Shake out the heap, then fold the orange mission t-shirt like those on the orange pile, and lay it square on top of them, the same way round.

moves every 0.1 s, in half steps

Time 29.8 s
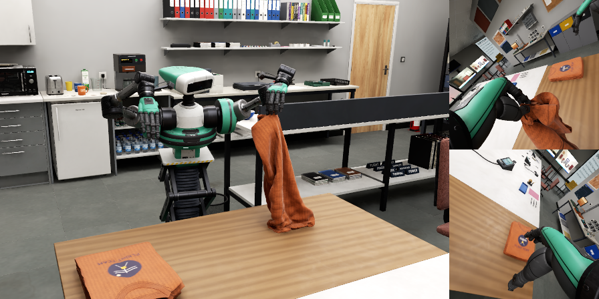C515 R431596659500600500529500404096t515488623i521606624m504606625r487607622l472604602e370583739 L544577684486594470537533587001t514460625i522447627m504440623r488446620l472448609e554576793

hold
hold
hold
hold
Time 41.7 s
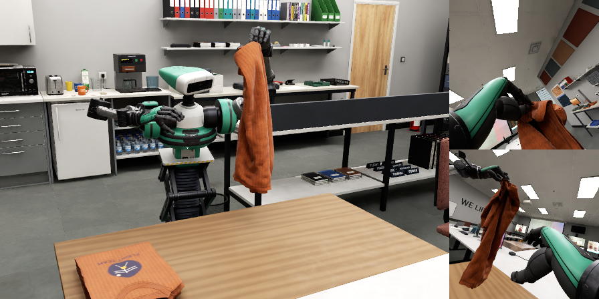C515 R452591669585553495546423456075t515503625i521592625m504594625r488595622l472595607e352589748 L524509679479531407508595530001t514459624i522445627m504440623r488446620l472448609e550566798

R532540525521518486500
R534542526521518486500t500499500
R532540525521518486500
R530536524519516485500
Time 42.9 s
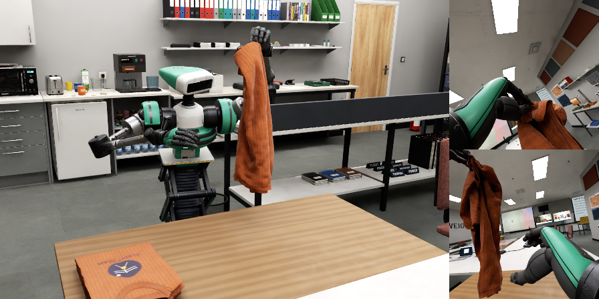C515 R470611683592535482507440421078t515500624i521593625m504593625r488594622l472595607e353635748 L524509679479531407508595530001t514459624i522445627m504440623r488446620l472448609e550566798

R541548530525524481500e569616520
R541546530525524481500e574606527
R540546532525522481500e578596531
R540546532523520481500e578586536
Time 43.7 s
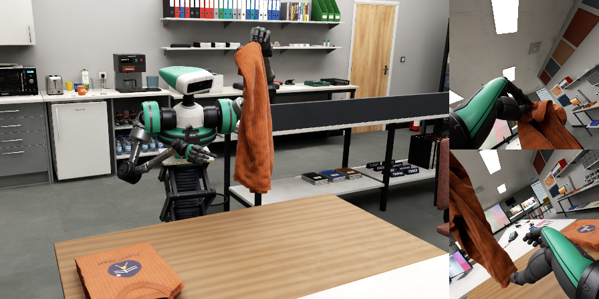C515 R485629694590521463469472409078t515500624i521593625m504593625r488594622l472595607e383671762 L524509679479531407508595530001t514459624i522445627m504440623r488446620l472448609e550566798

R534536526521518486500
R533534524520516488500e557524534
R529532522517516489500e542512519
R526528520514514489500e527504505
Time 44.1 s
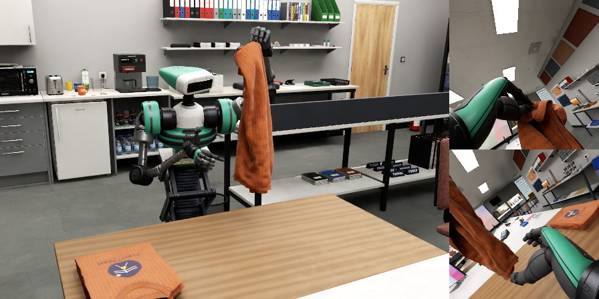C515 R492636698587519455456488411078t515500624i521593625m504593625r488594622l472595607e395676770 L524509679479531407508595530001t514459624i522445627m504440623r488446620l472448609e550566798

R524526519514512489500e521500498
R523524516514510491500e516496490
R518520514511508492500e513494489
R510510507506506496500e506496492
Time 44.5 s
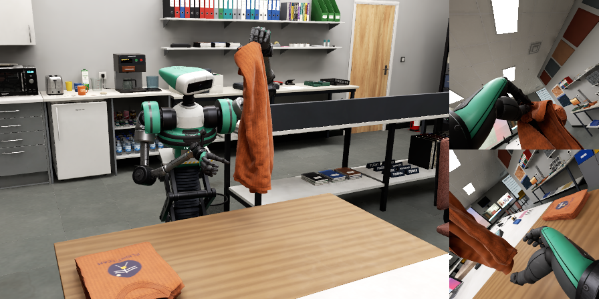C515 R496641701585517449449499414078t515500624i521593625m504593625r488594622l472595607e399676769 L524509679479531407508595530001t514459624i522445627m504440623r488446620l472448609e550566798

R503502504
hold
hold
hold
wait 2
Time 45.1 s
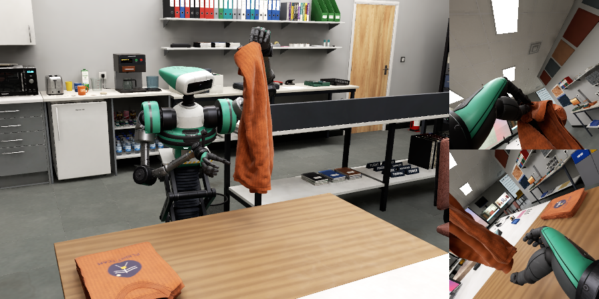C515 R497642702584517449448500415078t515500624i521593625m504593625r488594622l472595607e399676768 L524509679479531407508595530001t514459624i522445627m504440623r488446620l472448609e550566798

R496500503
hold
hold
hold
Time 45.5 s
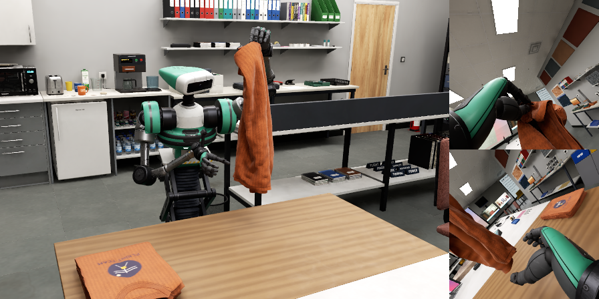C515 R496642702584517449448500415078t515500624i521593625m504593625r488594622l472595607e399676768 L524509679479531407508595530001t514459624i522445627m504440623r488446620l472448609e550566798

R518498496500512500500e527492487
R536496491500524500500e558482476
R547494488500530500500e580480480
R547494488500530500500e585480492
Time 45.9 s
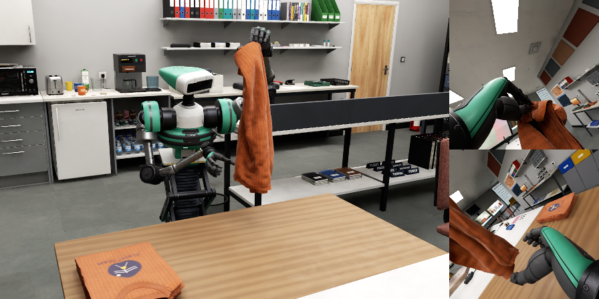C515 R502641699575517436435500424078t515500624i521593625m504593625r488594622l472595607e408673765 L525509679479531407508595530001t514459624i522445627m504440623r488446620l472448609e550566798

R546494490500530500500e582472488
R544494489500528500500e572462478
R539498482500518500500e550460469
R535504471e527462465
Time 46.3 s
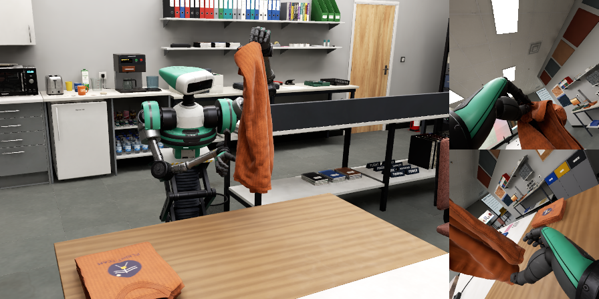C515 R511641696564517425424499435078t515500624i521593625m504593625r488594622l472595607e423667761 L525509679479531407508595530001t514459624i522445627m504440623r488446620l472448609e550566798

R530508464e515464463
R527508465e513466466
R518504478e508478480
Re502490492
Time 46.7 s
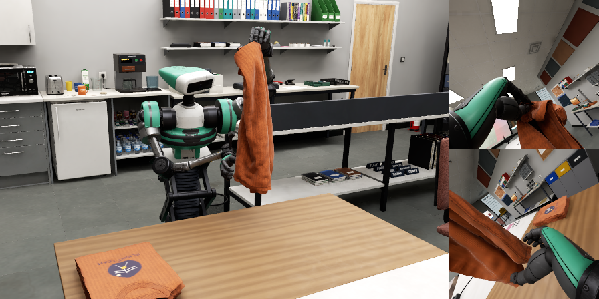C515 R516642690564517425424499435078t515500624i521593625m504593625r488594622l472595607e426660755 L524509679479531407508595530001t514459624i522445627m504440623r488446620l472448609e550566798

hold
hold
hold
hold
hold
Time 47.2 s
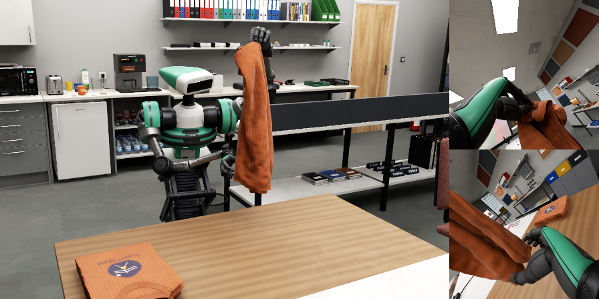C515 R516642690564517425424500435078t515500624i521593625m504593625r488594622l472595607e426660755 L524509679479531407508595530001t514459624i522445627m504440623r488446620l472448609e550566798

hold
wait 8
R501500498t500504500i500496500m500496500r500496500l501490502
R505500496t500505500i500495500m500495500r500495500e501490489
R506500492t500505500i500495500m500495500r500495500l500492501e502484483
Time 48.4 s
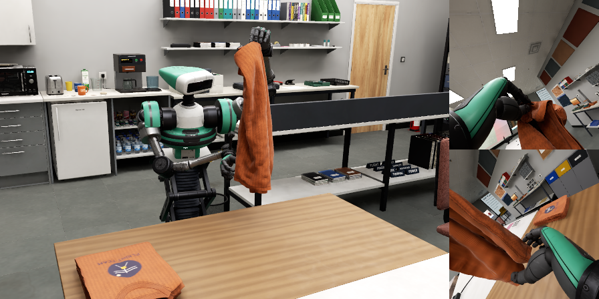C515 R516642690564517425424500435072t515503624i521590625m504590625r488591622l473586609e426659754 L524509679479531407508595530001t514459624i522445627m504440623r488446620l472448609e550566798

R506500492t500505500i500495500m500495500r500495500l500494500e499484484
Rt500505500i500495500m500495500r500495500l500495500
Rt500504500i500495500m500495500r500495500l500495500
Rt500504500i500495500m500495500r500495500l500495500
